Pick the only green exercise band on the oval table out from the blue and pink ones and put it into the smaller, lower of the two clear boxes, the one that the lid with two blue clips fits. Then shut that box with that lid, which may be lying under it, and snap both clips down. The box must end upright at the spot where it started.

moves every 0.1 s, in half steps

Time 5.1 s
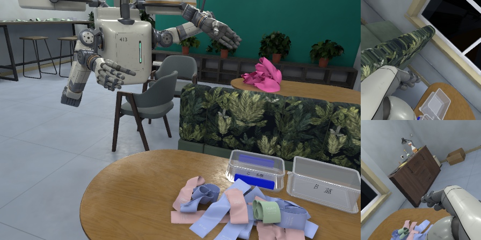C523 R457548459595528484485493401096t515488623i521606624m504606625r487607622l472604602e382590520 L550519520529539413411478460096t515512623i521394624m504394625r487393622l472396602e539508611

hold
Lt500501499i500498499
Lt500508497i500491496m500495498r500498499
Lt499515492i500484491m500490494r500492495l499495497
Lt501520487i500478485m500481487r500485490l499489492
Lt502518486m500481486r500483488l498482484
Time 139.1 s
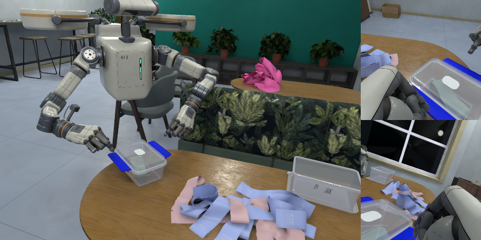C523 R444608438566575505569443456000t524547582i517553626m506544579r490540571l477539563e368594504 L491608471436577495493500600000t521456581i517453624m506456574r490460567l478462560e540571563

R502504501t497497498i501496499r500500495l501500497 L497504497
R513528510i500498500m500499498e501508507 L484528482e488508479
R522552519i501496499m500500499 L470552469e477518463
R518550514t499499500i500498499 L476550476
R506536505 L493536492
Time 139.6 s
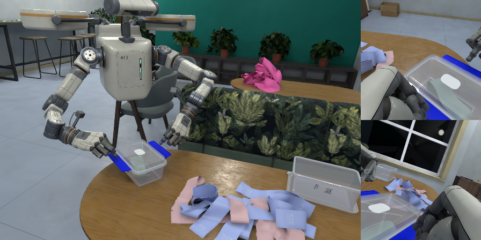C523 R447616441566575505569443456000t521544580i518547624m506544575r490540566l478539560e369597506 L487616466436577496493500600000t521456581i517453624m506456574r490460566l478462560e536575557

R496524498 L505524502
R493520497 L506520505
R493522497i500502501 L507522503
R497524497 L504522502
R501522498 L498522499
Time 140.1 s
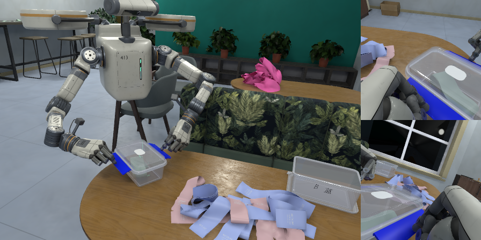C523 R446623440566575505569443455000t521544580i518547624m506544575r490540566l478539560e372599507 L488622467436577495493500600000t521456581i517453624m506456574r490460566l478462560e535578558

R504520502 L496522498
R506518505 L493520497
R508516506 L492516494
R509514509 L491512491
R513512510 L487510490
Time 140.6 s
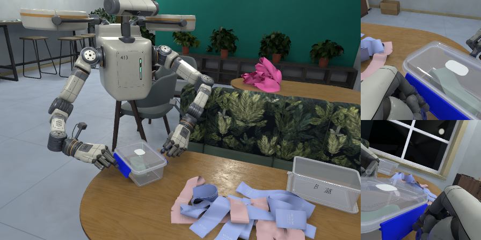C523 R448627441566575505569442455000t521544580i518548624m506544575r490540566l478539560e374600508 L487627465436577495493500600000t521456581i518454624m506456574r490460566l478462560e533580557

R517510512 L483508490
R519512515i499501500 L478508490i500497501
R520512518i499502501 L477508492i499493502
R518510514 L481504494i498491503
L489500495
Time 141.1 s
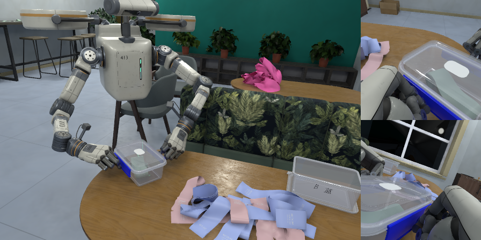C523 R450628442566575504568443455000t521544580i518544623m506544575r490540566l478539560e374601509 L484629464437577496493500600000t521457581i518458622m506456574r490460566l478462560e531581554

R509502509i499505502 Li498491503
Ri499505502 Li498490504
Li498489504
Ri498508502 L490498498i498490503
L492498499i498487504
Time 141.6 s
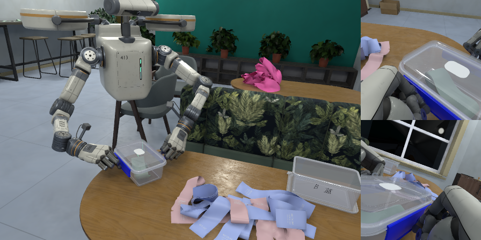C523 R450629442566575504569443455000t521544580i518544623m506544575r490540566l478539560e374601509 L484629464437577495493500600000t521456581i518458622m506456574r490460566l478462560e531581554

R500500500 L500498504i498486505
R488496492 L510494511
R482482486i499508502 L519482515i498490503
R475466482500498500500 L521470516501502498500i499498501
R467450485494494504500i500502501 L512464508496512489500i500504499
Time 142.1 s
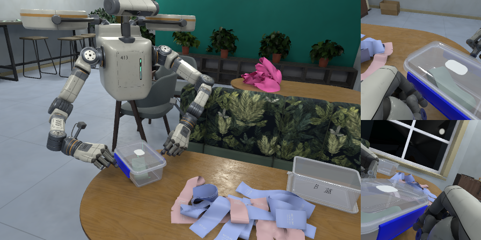C523 R446625440566575505569443456000t521544580i517549625m506544575r490540566l478539560e373599507 L488625467437577496494500600000t521456581i516444627m506456574r490460566l478462560e534579558

R459440488488488508500i500499500 L502468501491520481500i501507498
R457438489484484510500 L496470498488524477500i501506498
R455438488482484510500e473458477 L493470497487524475500
R456440491484484510500 L491474496487524475500
R456440491484484510500 L488476497489524475500i500498501
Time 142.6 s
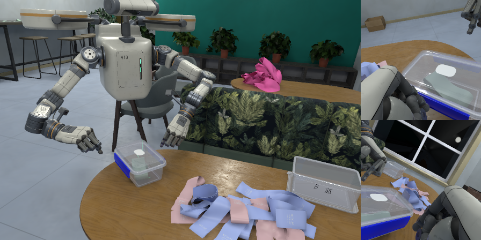C523 R434609437558581502579444474000t521544580i517547624m506544575r490540566l478539560e366589501 L487617466455589499516510598000t521456580i518454624m506456574r490460566l478462560e535574555

R457438489485484509500 L485478493488524477500i500498501
R455436488485484509500 L483478490488526477500
R457440489484484510500 L479484488489524475500e491476472
R458442490485486509500 L476486485487524475500
R474464495491490505500 L472488483487524475500
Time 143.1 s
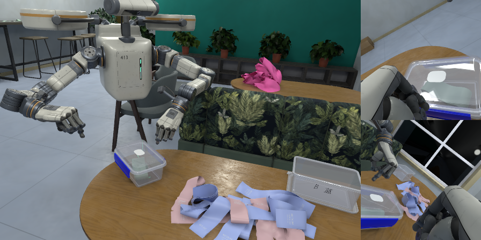C523 R422592434551586498586449494000t521544580i517547624m506544575r490540566l478539560e364579495 L483612463476597497541513590000t521456581i518452625m506456574r490460566l478462560e533568548

L471490482489524475500
L469490482489524475500
L468490483486526476500
L468490483486524476500
L469490482489524475500
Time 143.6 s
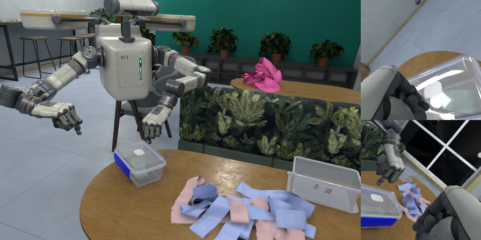C523 R421591434550587498586450496000t521544580i517547624m506544575r490540566l478539560e364578494 L476609458498599489563510577000t521456581i518452625m506456574r490460566l478462560e527565539

L471492482489524475500
L470492484487524475500
L470492484486524476500
L470492484490524478500
L483494490493514486500
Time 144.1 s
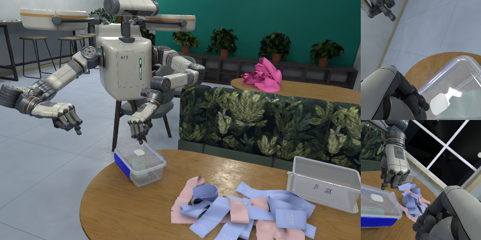C523 R421591434550586498586450496000t521544580i517547624m506544575r490540566l478539560e364578494 L468607453517596477580500560000t521456581i518452625m506456574r490460566l478462560e519561532

hold
hold
hold
hold
Lt498500510i498487503m500499505r500500501
Lt496513532i498459503m499490521r499498515l500501506
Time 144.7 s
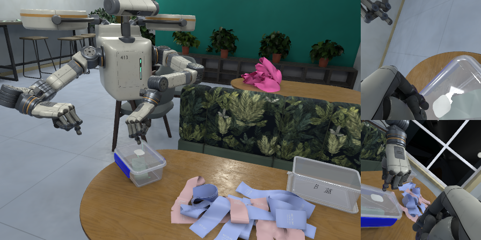C523 R421591434550586498586450496000t521544580i517547624m506544575r490540566l478539560e364578494 L467607453518595475581500558000t520456586i517446626m506456577r490460567l478462560e518560531

Lt496541541i501432492m497456540r497475542l498493529
Lt496571523i504434483m498423531r497438546l494459545
Lt497568497i504455481m499424511r498413521l491421524
Lt497542487i503480487l494423498
Lt497518489i502491492m500482493l497453481
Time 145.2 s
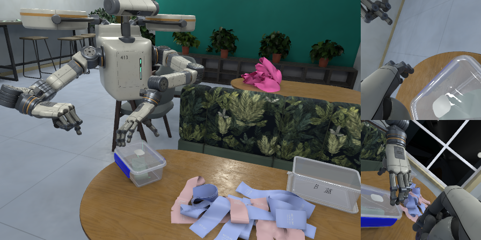C523 R421591434550586498586450496000t521544580i517547624m506544575r490540566l478539560e364578494 L467607453518595475581500558096t515529613i520373611m504372609r487375608l470385594e518560531

Lt500510493r501489494
Lt501504496i501498497l500494493
L499506502t501498501i500505504m500505504r500504504l501500500
L494536504500504500500t500495504l500501501
L489564506500506500500m500505504
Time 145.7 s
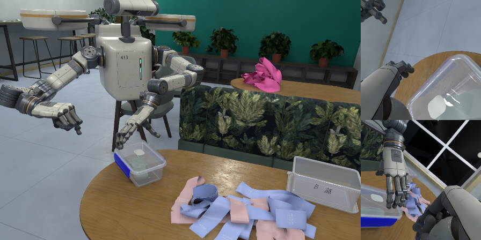C523 R421591434550586498586450496000t521544580i517547624m506544575r490540566l478539560e364578494 L467612453518595475582499557096t515533610i521375612m504375612r487374609l471379589e518562532

L489566504t500494504i500502501m500501500e491528500
L495550502t500499501m500501501
L500526500t500497501i500504502
Lt500491504i500507504m500503502
L500500500t500501499i500499500m500500501
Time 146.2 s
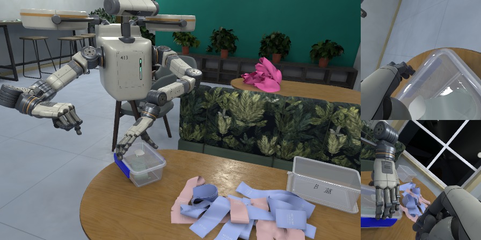C523 R421591434550586498586450496000t521544580i517547624m506544575r490540566l478539560e364578494 L466621454518595474583500556096t515526614i521381615m504377614r487375609l471380589e517567532

Lt500500501i500499499m500501500r500506505l501504504
Lt501500500i500499499
Lt500497502i500502501m500501500l501504504
Lt500496502
Lt500498502i500507506m500509507r500506504l500504504
Lt500493504i500509507m500510508l500505504
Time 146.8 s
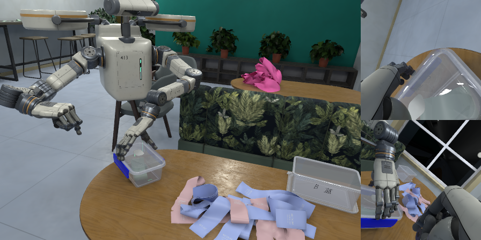C523 R421591434550586498586450496000t521544580i517547624m506544575r490540566l478539560e364578494 L466621454518595474583500556096t515524616i521380615m504379615r487382615l472385594e517567532

Lt500493504i500502502m500501501r500501500l500501500
Lt500492503i500502499m500496496r500497498l500498498
Lt501482506i500506500m500499496
Lt501480506i500510503m500503499r500499499
Li500514506m500506503r500501501l500501501
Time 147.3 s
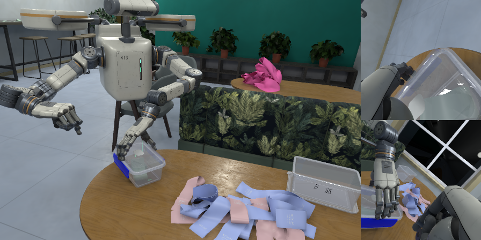C523 R421591434550586498586450496000t521544580i517547624m506544575r490540566l478539560e364578494 L466621454518595474583499556096t515519618i521381615m504381615r487381615l472385594e517567532

Lt501479506i500516507m500507504r500504503l500503503
hold
Li499516506r500505502l500503502
Lt502479506r500506502
hold
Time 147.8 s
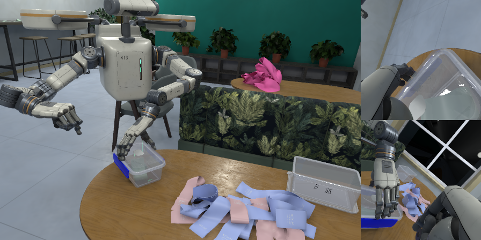C523 R421591434550586498586450496000t521544580i517547624m506544575r490540566l478539560e364578494 L466620454518595474583500556096t515519619i521382616m504382618r487384616l472389597e517567532

hold
hold
Lt500479505i500516506r501503501
hold
hold
L500476500
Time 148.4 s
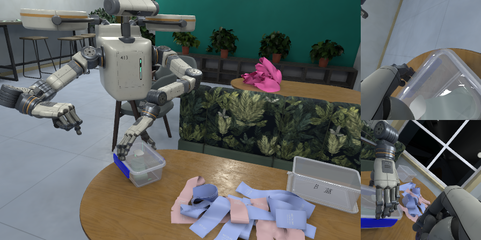C523 R421591434550586498586450496000t521544580i517547624m506544575r490540566l478539560e364578494 L466620454518595474583500556096t516520618i520383617m504383618r488384617l472389597e517567532

L502448501
L505434498t499476506i500517506m500506502l500501501
L516444498500498500500r500503501
L538460499500492500500
L562474499500486500500
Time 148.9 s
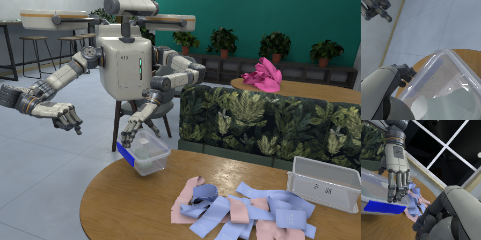C523 R421591434550586498586450496000t521544580i517547624m506544575r490540566l478539560e364578494 L472607454519595475580500559096t515519619i521384617m504384619r488387617l472390598e520561533

L580488499502482501500
L588496500500480500500e534490526
L594500501500478500500e536488532
L592500500500478500500
L595500499501478498500
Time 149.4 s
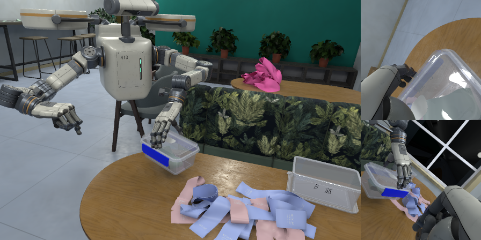C523 R421591434550586498586450496000t521544580i517547624m506544575r490540566l478539560e364578494 L496606454523595479567500574096t515519619i521384617m504384619r488387617l472390598e529559541

L597500500501478498500i499517506m500505501r500503501
L595498499500480500500
L592498500500480500500
L594500501499478497500
L595500499499478497500
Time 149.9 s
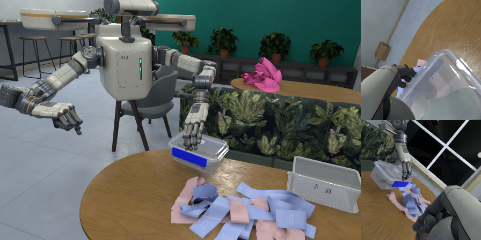C523 R421591434550586498586450496000t521544580i517547624m506544575r490540566l478539560e364578494 L523606454527595484551500586096t515519619i521384618m504384619r488388618l472390598e535559547

L593498498500480500500
L593498498500480500500
L590502501500480500500
L586506499500482500500e496496494
L575516499499486497500e493500490
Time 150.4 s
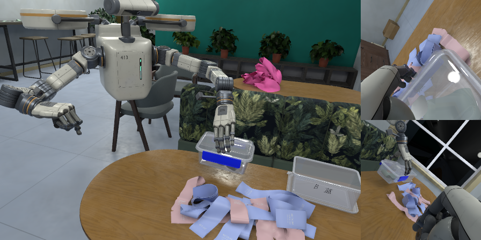C523 R421591434550586498586450496000t521544580i517547624m506544575r490540566l478539560e364578494 L548607454529595490535500594096t515519619i521384618m504384619r488388618l472390598e535559547

L562526499499490497500e491506487
L550540501t500478506m499504501r501503501
L539544500
L520528500
L507508499
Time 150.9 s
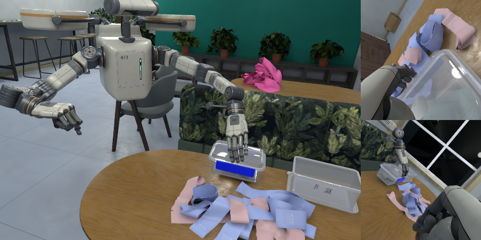C523 R421591434550586498586450496000t521544580i517547624m506544575r490540566l478539560e364578494 L558616455530595491532499595096t515519619i521384618m504384619r488389618l472390598e531562543

hold
hold
hold
hold
L502506505
L502512510
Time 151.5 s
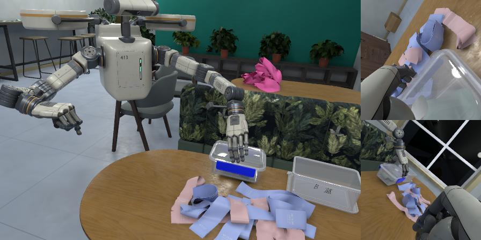C523 R421591434550586498586450496000t521544580i517547624m506544575r490540566l478539560e364578494 L558616455530595490532500595096t515519619i521384618m504384619r488389618l472390598e531563543

L502516510
L502514505t500479505m500503500r500502501
L501512503
L499512502
Lr500503502
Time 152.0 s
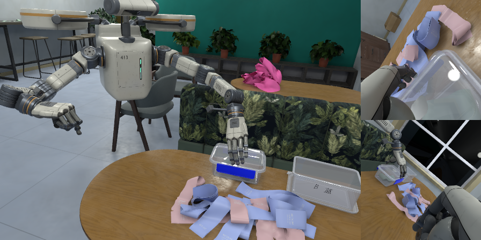C523 R421591434550586498586450496000t521544580i517547624m506544575r490540566l478539560e364578494 L559619456530595490532500595096t515520619i521384618m504384618r488389618l472390598e532564545

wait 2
Lt500489503i500508503m500501500r500502501
Lt500499500i500499500m500499500r500500499
Lt499502499i500498498m500498498r500498498l500498498
L499508502t500504498i500496497m500496497r500496497l500496497
Lt501508495i500495496m500493495r501493495l500491492
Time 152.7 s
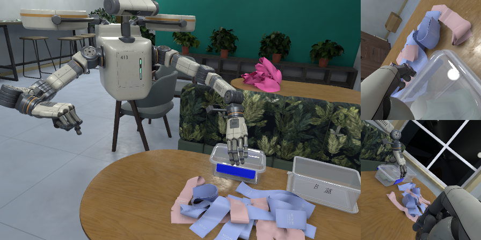C523 R421591434550586498586450496000t521544580i517547624m506544575r490540566l478539560e364578494 L559620456530595490532500595096t514523617i521381615m504381616r487386616l472387596e532565545

Lt502507495i500494496m500494497r501492495
Lt499505496i500498499m500498500r500491494
L500500500t500501499m500500501r500494497
L492496503r500497499
L477490507498500495500
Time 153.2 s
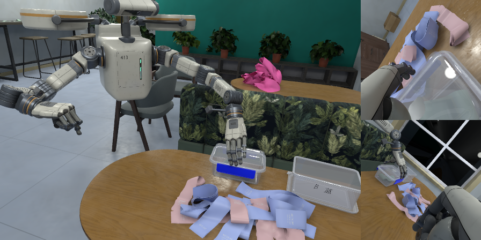C523 R421591434550586498586450496000t521544580i517547624m506544575r490540566l478539560e364578494 L557620457531595490532500595096t515529613i521378614m504377615r488376611l471381590e532565545

L464490512497500492500
L453496516498500490500
L455504517497500492500
L468510512498500495500
L480510506
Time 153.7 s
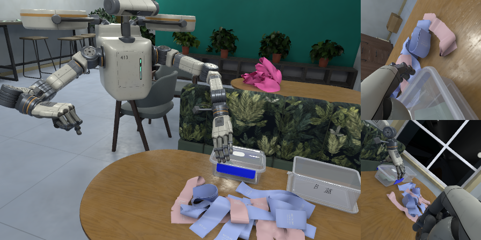C523 R421591434550586498586450496000t521544580i517547624m506544575r490540566l478539560e364578494 L547620460538592488532500595096t515529613i521378614m504377615r488376611l471381590e538564554

L492504503
hold
hold
hold
L497498497t500498501i500502501m500501500r500503502l500502502
L498494495t500493504i500504502m500502501r500507505l501505505
